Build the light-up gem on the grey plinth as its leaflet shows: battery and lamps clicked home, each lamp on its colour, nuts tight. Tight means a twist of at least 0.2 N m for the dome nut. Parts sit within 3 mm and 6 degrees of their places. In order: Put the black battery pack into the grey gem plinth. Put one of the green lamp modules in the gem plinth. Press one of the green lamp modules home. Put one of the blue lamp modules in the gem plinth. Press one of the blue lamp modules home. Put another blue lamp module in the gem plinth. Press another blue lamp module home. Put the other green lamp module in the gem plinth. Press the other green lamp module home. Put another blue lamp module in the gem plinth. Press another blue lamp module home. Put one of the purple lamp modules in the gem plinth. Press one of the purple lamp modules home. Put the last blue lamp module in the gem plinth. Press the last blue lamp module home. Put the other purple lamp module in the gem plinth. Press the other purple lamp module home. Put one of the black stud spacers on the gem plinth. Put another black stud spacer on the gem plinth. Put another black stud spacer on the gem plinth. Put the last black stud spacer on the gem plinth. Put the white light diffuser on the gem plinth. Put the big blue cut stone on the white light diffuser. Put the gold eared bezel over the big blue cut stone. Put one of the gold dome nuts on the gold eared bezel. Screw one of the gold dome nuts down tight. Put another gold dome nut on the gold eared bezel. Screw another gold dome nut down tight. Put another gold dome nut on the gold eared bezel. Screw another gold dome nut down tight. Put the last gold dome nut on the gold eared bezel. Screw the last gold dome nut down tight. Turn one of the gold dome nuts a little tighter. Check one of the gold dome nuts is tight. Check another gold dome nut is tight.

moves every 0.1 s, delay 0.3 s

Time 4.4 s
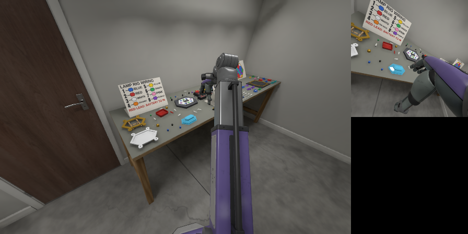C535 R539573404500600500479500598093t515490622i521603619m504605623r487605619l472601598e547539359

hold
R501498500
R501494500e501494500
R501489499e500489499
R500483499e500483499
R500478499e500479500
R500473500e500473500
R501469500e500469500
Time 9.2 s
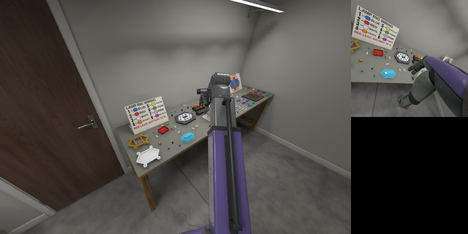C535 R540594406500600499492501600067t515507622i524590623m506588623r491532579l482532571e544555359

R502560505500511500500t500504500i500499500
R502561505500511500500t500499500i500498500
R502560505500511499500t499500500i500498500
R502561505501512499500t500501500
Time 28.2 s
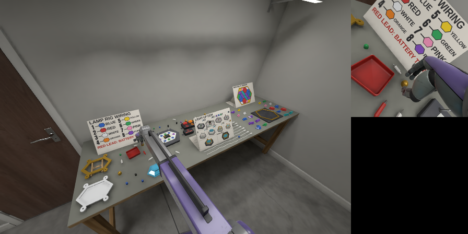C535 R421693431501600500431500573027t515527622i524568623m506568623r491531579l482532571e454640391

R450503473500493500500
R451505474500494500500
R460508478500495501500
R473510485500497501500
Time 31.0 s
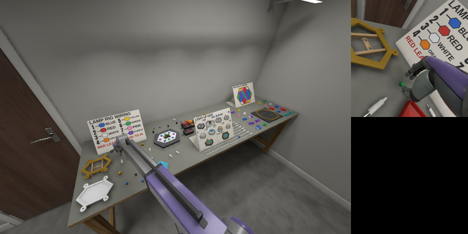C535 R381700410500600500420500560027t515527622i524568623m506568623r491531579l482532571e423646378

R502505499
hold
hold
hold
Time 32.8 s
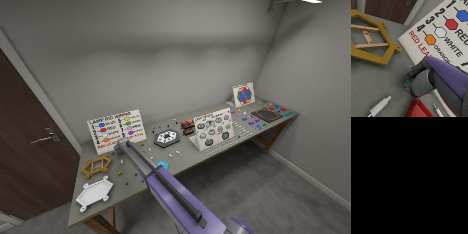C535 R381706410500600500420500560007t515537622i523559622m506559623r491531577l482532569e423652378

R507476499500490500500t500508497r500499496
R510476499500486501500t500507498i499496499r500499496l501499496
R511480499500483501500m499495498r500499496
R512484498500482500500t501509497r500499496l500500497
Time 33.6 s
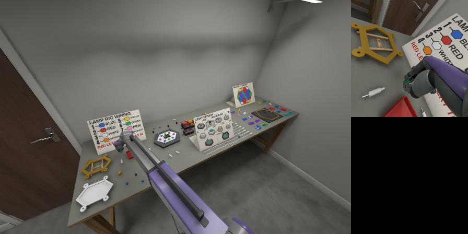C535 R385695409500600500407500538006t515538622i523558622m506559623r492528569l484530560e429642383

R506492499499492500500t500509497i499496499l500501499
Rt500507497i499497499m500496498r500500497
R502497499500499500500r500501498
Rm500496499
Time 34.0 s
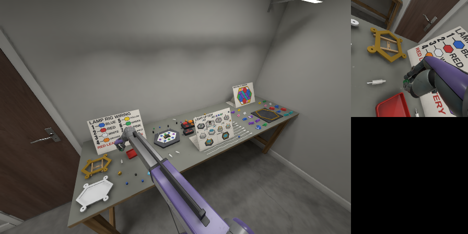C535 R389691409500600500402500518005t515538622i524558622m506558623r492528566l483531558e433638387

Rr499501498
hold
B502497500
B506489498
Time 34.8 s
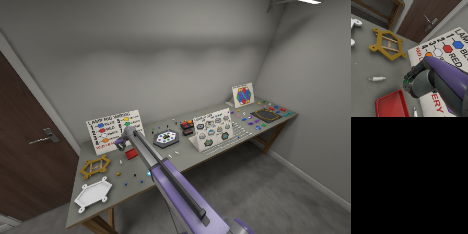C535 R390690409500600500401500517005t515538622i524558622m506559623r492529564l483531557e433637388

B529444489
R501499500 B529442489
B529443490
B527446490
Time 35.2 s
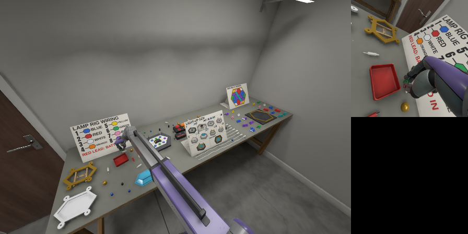C535 R390690409500600500401500517005t515538622i524558622m506559623r492529564l483531557e431637386

B524453491
B520462493
B514473495
B508485497
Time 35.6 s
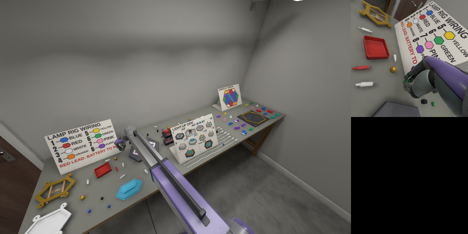C535 R389690409500600500401500517005t515538622i524558622m506559623r492529564l483531557e430638386

hold
hold
hold
hold
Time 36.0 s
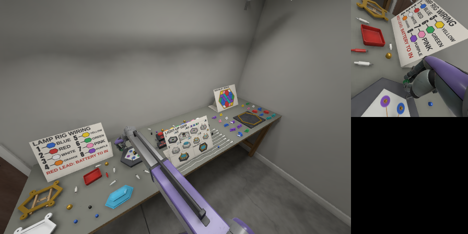C535 R389690408500600500401500517005t515538622i524558622m506559623r492529564l483531557e432638388

hold
R505498499500497500500
R509498498500494500500t502508498
R516498498500489500500
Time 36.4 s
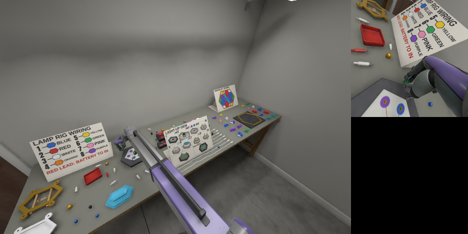C535 R389690409500600500401500517005t515538622i524558622m506559623r492529564l483531557e433638388

R522499497500484501500
R527499497500481501500
R528499496500480500500
R529499497500479500500
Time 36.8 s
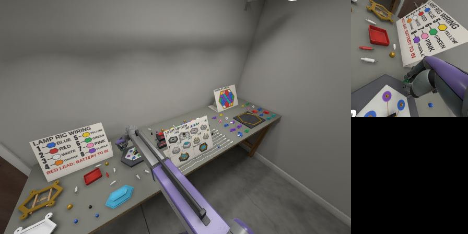C535 R393690408500600500400500507005t516538622i524558622m506558623r492529564l483531557e435637390

R528499496500479500500
R529499497500479500500
R528499496499479499500
R528500497499479499500t500507497r500500499l501500501
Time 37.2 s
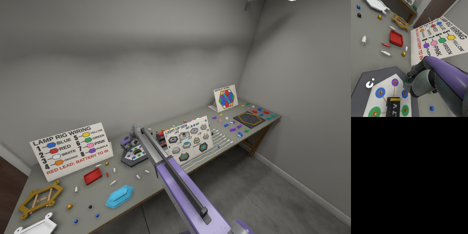C535 R403690407499600501402499480005t516538622i524558622m506558623r492529564l483531557e443638395

R528500497499479499500l501500502
R528502496500480500500
R526504496500481500500t501508497
R520508497500486499500t501510497i499496499m499495498l501500501
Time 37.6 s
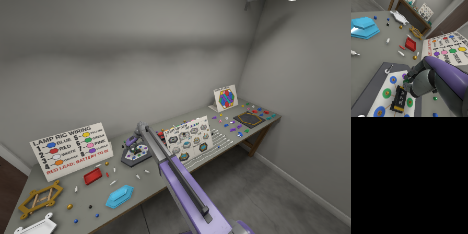C535 R413690406499600500411500454005t515538622i524558622m506558623r492529564l483531557e449638400

R513511498499491499500t501511496m499494497l501500500
R507508499499495499500t501509497m500495498
R503503499500498500500t500506497i499497499m500496498
Rt500506498m500497499l501500501
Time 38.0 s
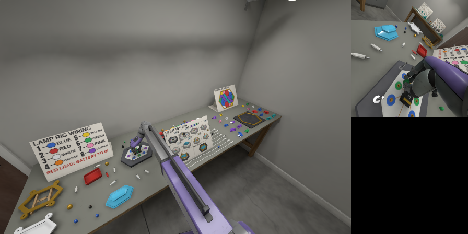C535 R422693405499600500424500435005t515538622i524558622m506558623r492529565l483531557e454639404

Rl501500502
Rt501508497
R501499500
hold
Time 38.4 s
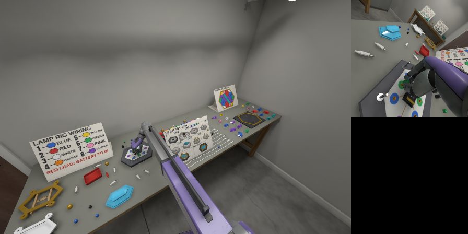C535 R423694405500600500426500433006t515537622i524558622m506558623r492529565l483531557e454642404

hold
hold
R501503500
R501507500
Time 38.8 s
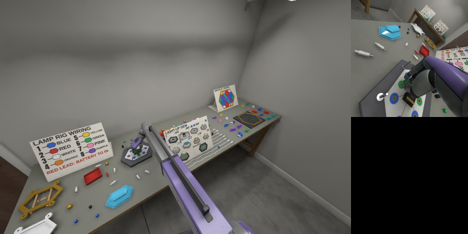C535 R423695405500600500426500433005t515538622i524559622m506559623r492529565l483531558e454642405

R501508500
R501506500
R501504500
R501503500
Rt500507498i499496499m500496498l501500500
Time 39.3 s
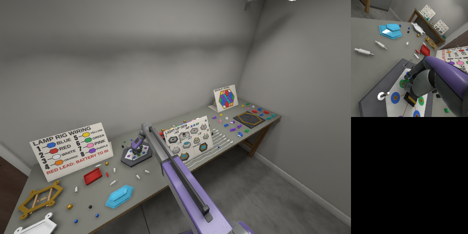C535 R423697405500600500426500433005t515538622i524559622m506559623r492529565l483531558e454644405

hold
R501500499t500508498i499495499m500495498
Rt500509497
Rt500511496i499494499m500494498
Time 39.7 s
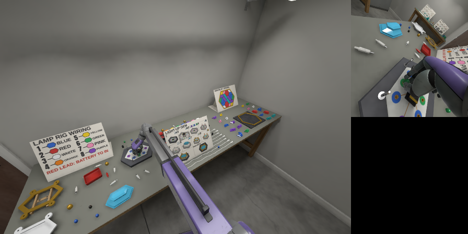C535 R423698406500600500426500433005t515538622i524559622m506559623r492529565l483531557e454645405

Rt501515494i499492498m500492497
Rt501513494i499494498m500493497
R501502500t501511495i499495498m500494497
R501503500t501509496i499497499m500495497
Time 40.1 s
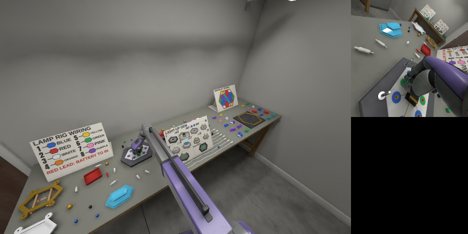C535 R423698405500600500426500433005t515538622i523558622m506558623r492529565l483531557e454645405

R501505499t501508497i499498499m500496498
R502507499t501509497i499497499m500495498
R502507500500500499500t501513495i499494498m499493497
R501506500t502519492i498490497m499490496
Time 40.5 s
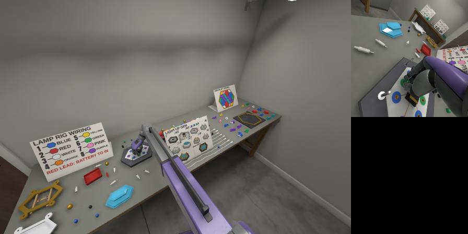C535 R422699406500600500426500433005t515538622i524557622m506558623r492529565l483531557e453645405

R501503500t502520491m499489495
R501501500i498490497
R501499500m500490496
R501498500
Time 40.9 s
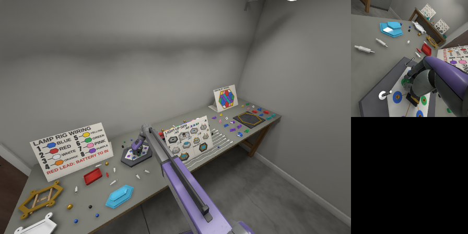C535 R422700406500600500425500433004t515538621i524557622m506558622r492529565l483531557e453646406

hold
Rt502516493i498491497m500491496
Rt501509497i498495499m500495498r500500498l500500499
Rt501507498i498496499
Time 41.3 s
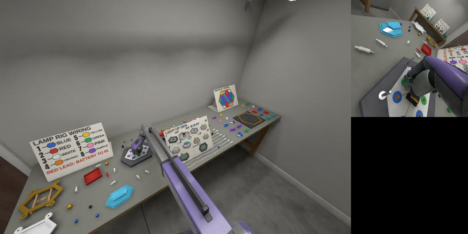C535 R423699405500600500425500433003t515539621i524557622m506558623r492529565l483531557e453646405

Rm500495498
Rt501507498i499497499m500496498l500500501
Rt500503499i500499500m500499500r499500500l500500501
R501499500500501500500t500500499i501501500m500501500r500500501
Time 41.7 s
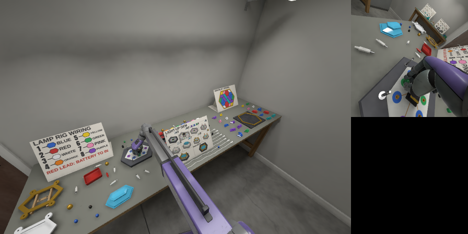C535 R423699405500600500426500433005t515538622i524557622m506558623r492529564l483531556e453645405

hold
R501498499500500500500t500499499i500501500m500501499l501500500
R501493499t500499500i500501500m500501500
R502486500t500497500i499503501m500503500
R504484507t500494500i499507501m500506500r500500503l500500504
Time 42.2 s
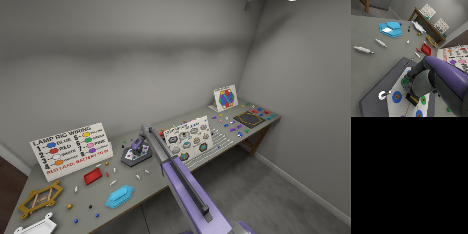C535 R423699406501600500425500434007t515537622i524558622m506560623r492529564l482531557e453645405

R507487513t500491501i500509501m500508500r500499505l500500505
R507497513i500507500r499502509l500501510
R505506507i500503500r499502507l500501506
R503511502r499501504
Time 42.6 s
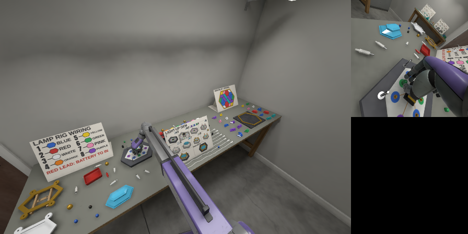C535 R423695406501600500425500433013t514534621i524562623m506563623r493529565l483531557e454642406

R502511501r500501503l500501502
R503511501r500501503l500501502
R503513502l500501502
R502511501i500498499r500501502l500501504
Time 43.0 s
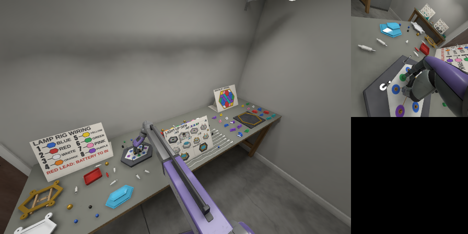C535 R425696410500600499425500434026t514527622i524569623m506569623r492530574l482531565e455643409

R501511500t501500500l500500504
R502510500i500497499l500500503
R504510500
R505509502i500497500
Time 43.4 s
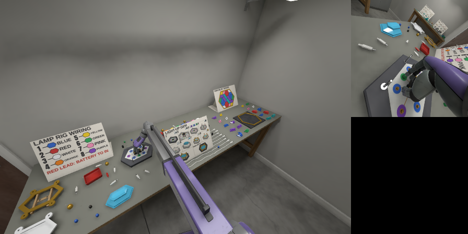C535 R425698411499600499425499434028t514527622i524570623m506569623r492531577l482532568e455645411

R504509504
R502509504i500495500
R500510503
R500510501i499492500
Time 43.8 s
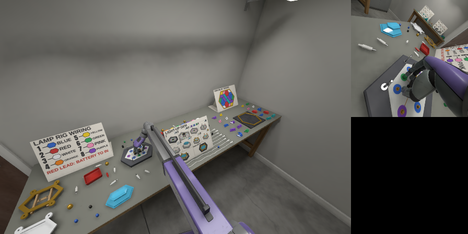C535 R425698410499600498425498434028t515527622i524571623m506569623r492532578l482532570e456645411

R501509500i499492499
R502506499i499492499
R501502499
R501499499
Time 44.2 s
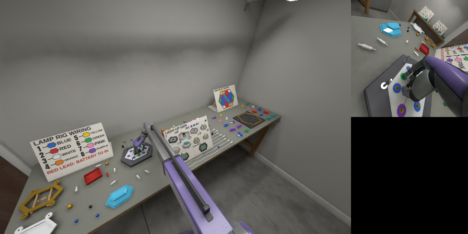C535 R425698411499600498425498433028t515527622i525571623m506569623r492532578l482532570e455645412

R501495499i499493499
R501490499i498494499
R501486499i499495499
R500488499i500503500
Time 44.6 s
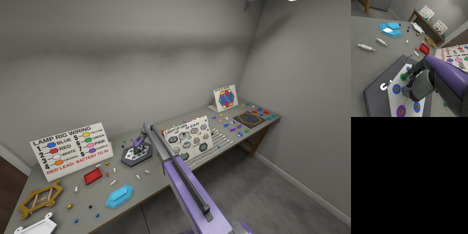C535 R425697410500600499425499434027t515527622i524569623m506569623r492532578l482532570e455644410

Ri501505501
R501498499i501505501
hold
hold
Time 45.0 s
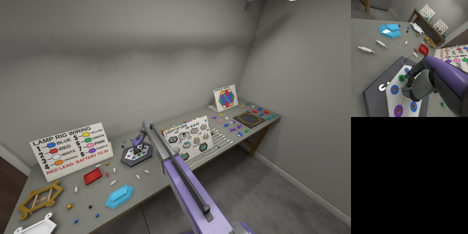C535 R425693410501600500425500434024t515527622i523563622m506569623r492532578l482532570e455640409

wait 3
R498494496
R493489491500502501500
R482485480500505501500
R472484469500509500500
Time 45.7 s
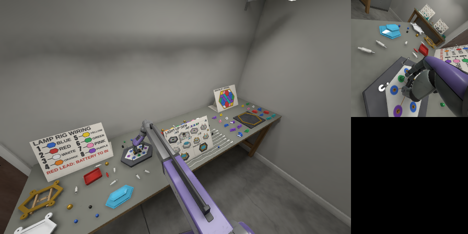C535 R425693410501600500425500434026t515527622i524568623m506569623r492532578l482532570e455640409

R466486460500510500500
R465489456501511500500
R467493453500511501500
R469495450500511501500
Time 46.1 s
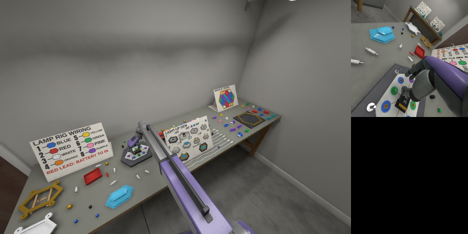C535 R416688401501600500420500440026t515527622i524568623m506569623r492532578l482532570e451636402

R471498449500510501500
R472501448500510501500
R473503448500510501500
R475503448500510501500
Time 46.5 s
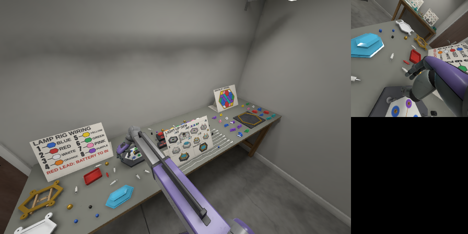C535 R405686386500600500413500450026t515527622i524568623m506569623r492532578l482532570e443634383

R475503447500510501500
R475504446500510501500
R475505446500510501500
R476505447500510501500
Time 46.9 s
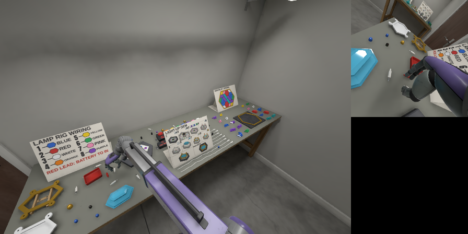C535 R394687366500600500407500462026t515527622i524568623m506569623r492532578l482532570e436635362

R476505447500510500500
R476505447500510500500
R476505447499510501500
R477505447499510501500
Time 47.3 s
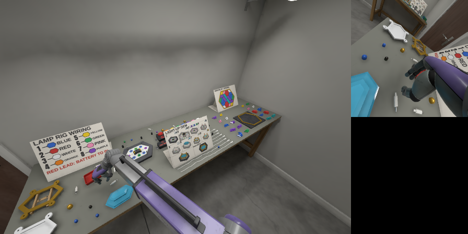C535 R383689343500600501403500477026t515527622i524568623m506569623r492532578l482532570e430636341

R476505447500509501500
R476506448500509501500
R476509449500509501500
R479511453500509501500
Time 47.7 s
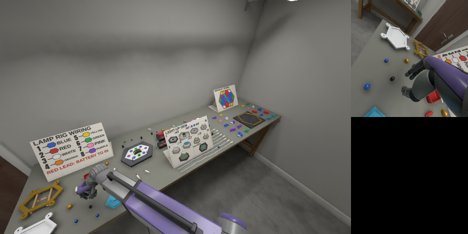C535 R373692323500600500400500491026t515527622i524568623m506569623r492532578l482532570e424638321

R484512465500507500500
R491512480
R497508491
R500503497500500501500
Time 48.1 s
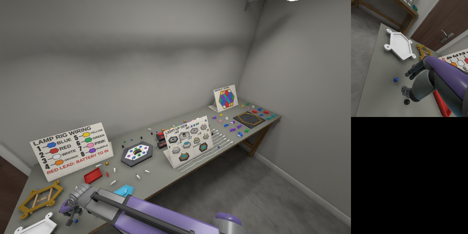C535 R364696304500600501400500503026t515527622i524568623m506569623r492532578l482532570e417641302

hold
hold
hold
hold
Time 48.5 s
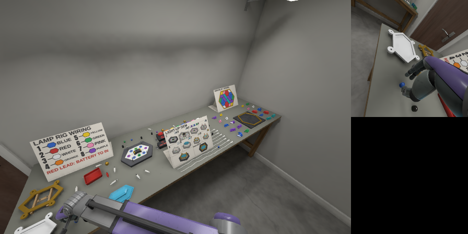C535 R363699301500600501400500505026t515527622i524568623m506569623r492532578l482532570e415644296

R501499501
R501500502
hold
hold
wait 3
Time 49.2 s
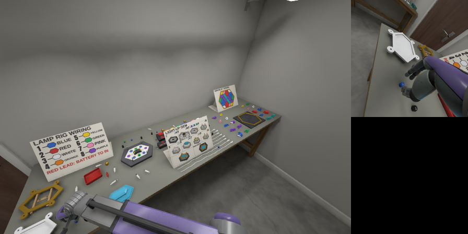C535 R363699301500600501400500505026t515527622i524568623m506569623r492532578l482532570e415645297

hold
R500503500
R500508501499500500500
R500514501
R501516501
R501514500
R501510500
R501505500
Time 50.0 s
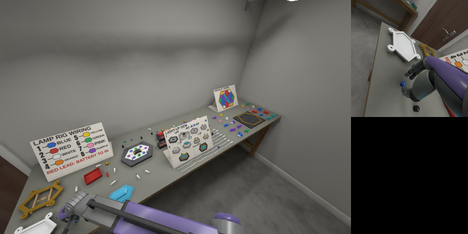C535 R362701301500600500400500505026t515527622i524568623m506569623r492532578l482532570e415647297

hold
hold
hold
Rt500505500i500494500m500496500
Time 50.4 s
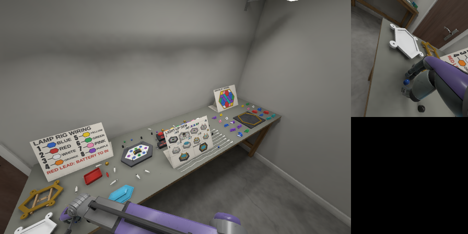C535 R362706301500600500400500505026t515527622i524568623m506569623r492532578l482532570e415651297

Rt500506500i500493500m500494500
Rt500506500i500493499
Rt500505500i500495499m500494500
Rt500505500i500496499m500494500
Rt500504500i500498500m500494500
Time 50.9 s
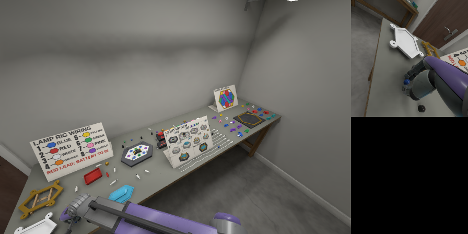C535 R362707301500600500400500505017t515531622i524563623m506564623r492532578l482532570e415651297

Rt500504500
Rt500500499m500500499
Rt500502499m500498499
Rt500507497i499498499m500495498r500500499
